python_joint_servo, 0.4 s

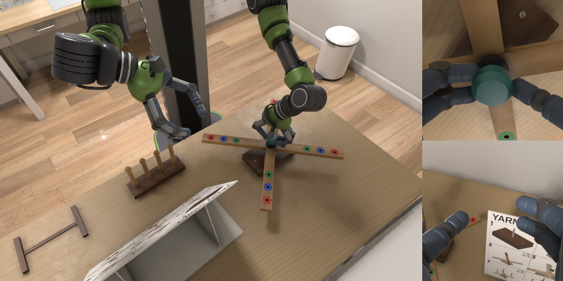R joints 10 21 98 68 -105 49, 662 -139 442, 64 51 -57, 62 -79 0, 47, tips 0 -33 146, 12 31 146, -12 32 147. L joints -2 26 48 29 -101 45, 546 149 98, 1 0 -100, -71 -70 -1, 26, tips 0 23 129, 12 -20 130, -12 -20 129. Torso joints 816. Base. Camera 1039 -211 874, -58 17 -80, 33 94 -4
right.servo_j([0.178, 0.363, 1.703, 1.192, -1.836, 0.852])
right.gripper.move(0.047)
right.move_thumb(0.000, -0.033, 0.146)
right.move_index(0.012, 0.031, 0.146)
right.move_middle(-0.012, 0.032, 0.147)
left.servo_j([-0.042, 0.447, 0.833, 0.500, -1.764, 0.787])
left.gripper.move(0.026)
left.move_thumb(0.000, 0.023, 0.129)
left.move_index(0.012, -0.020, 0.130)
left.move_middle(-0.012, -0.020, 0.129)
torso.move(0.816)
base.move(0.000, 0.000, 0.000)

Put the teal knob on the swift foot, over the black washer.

right.servo_j([0.178, 0.364, 1.701, 1.193, -1.837, 0.853])
right.move_thumb(0.000, -0.032, 0.146)
right.move_middle(-0.012, 0.032, 0.146)
left.servo_j([-0.164, 0.583, 0.598, -0.058, -1.870, -0.094])
left.gripper.move(0.012)
left.move_thumb(0.000, 0.015, 0.126)
left.move_index(0.012, -0.015, 0.128)
left.move_middle(-0.012, -0.015, 0.127)
